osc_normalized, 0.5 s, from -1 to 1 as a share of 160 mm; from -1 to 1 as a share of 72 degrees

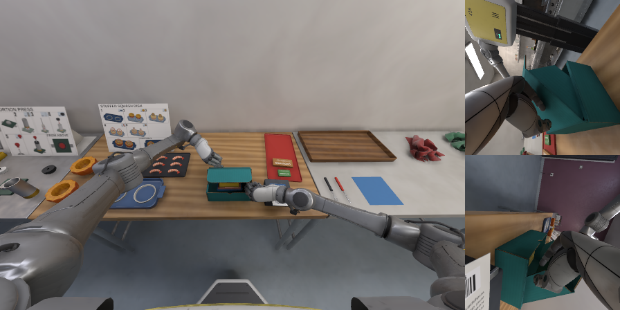R 531 -88 1014, 83 29 -47, -33 94 0, 11, tips 15 31 134, 16 70 135, 7 47 80, -11 43 71. L 642 62 1041, 10 -66 -74, 92 34 -18, 10, tips 15 -32 134, 16 -69 136, 7 -47 80, -11 -43 71. Base. Head 0 46. Camera 138 -1 1624, 69 0 -72, 0 -100 0

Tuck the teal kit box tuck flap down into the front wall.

[-0.134, -0.217, 0.252, -0.048, 0.071, 0.206, 0.79, 0.000, 0.000, 0.000, 0.000, 0.000, 0.000, 0.000, 0.000, 0.000, 0.000, 0.000, 0.000, -0.002, -0.001, 0.002, 0.000, 0.000, 0.000, 0.80, 0.000, 0.000, 0.000, 0.000, 0.000, 0.000, 0.000, 0.000, 0.000, 0.000, 0.000, 0.000, 0.000, 0.000, 0.000, 0.000, 0.000]
